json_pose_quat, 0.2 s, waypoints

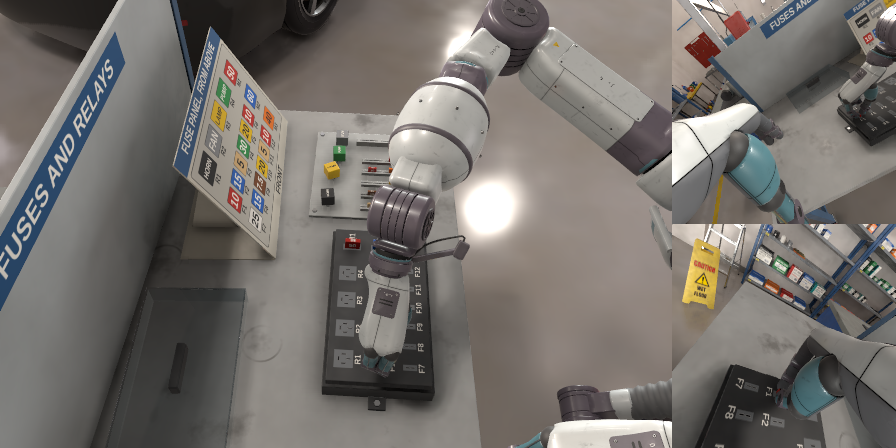R 668 7 62, 2 3 -100, 26 96 4, 0, tips 21 50 152, 25 69 154, 9 55 78. L 500 248 288, 0 0 -100, -100 0 0, 119, tips 22 14 152, 30 -130 154, 6 -130 154. Camera 740 411 905, 1 -63 -77, -100 -4 1
{"right": {"position": [0.668, 0.007, 0.062], "rotation": [0.008, 0.131, 0.991, 0.018], "gripper": 0.000, "thumb": [0.021, 0.050, 0.152], "index": [0.025, 0.069, 0.154], "middle": [0.009, 0.055, 0.078]}, "left": {"position": [0.500, 0.248, 0.288], "rotation": [0.000, -0.707, 0.707, 0.000], "gripper": 0.119, "thumb": [0.022, 0.014, 0.152], "index": [0.030, -0.130, 0.154], "middle": [0.006, -0.130, 0.154]}}

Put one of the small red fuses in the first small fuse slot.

{"right": {"position": [0.668, 0.005, 0.056], "rotation": [0.007, 0.132, 0.991, 0.016], "thumb": [0.025, 0.073, 0.142], "index": [0.029, 0.045, 0.143]}, "left": {"position": [0.501, 0.247, 0.288]}}
